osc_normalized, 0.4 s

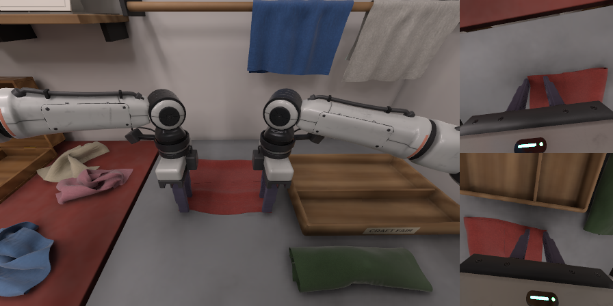R 468 -95 18, 0 0 -100, -100 -1 0, 35. L 471 118 17, 0 0 -100, 100 1 0, 39. Base. Camera 157 0 412, 80 0 -60, 0 -100 0

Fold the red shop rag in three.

[0.000, -0.001, -0.009, -0.005, 0.006, -0.004, 0.39, 0.007, 0.000, -0.005, 0.000, 0.000, 0.000, 0.39, 0.000, 0.000, 0.000]
